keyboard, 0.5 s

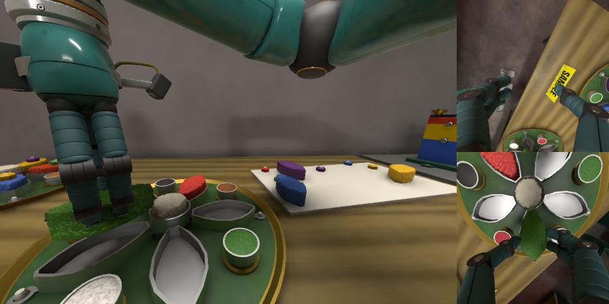R -136 82 150, 0 100 0, 70 0 -72, 39, tips 0 -28 146, 12 28 147, -12 28 146. L -481 17 -10, -1 100 0, -43 0 90, 70, tips 0 44 145, 12 -43 146, -12 -43 147. Base. Camera 169, 0 23 97, 100 0 0

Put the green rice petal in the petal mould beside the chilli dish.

R> a9 f19 s4 x15
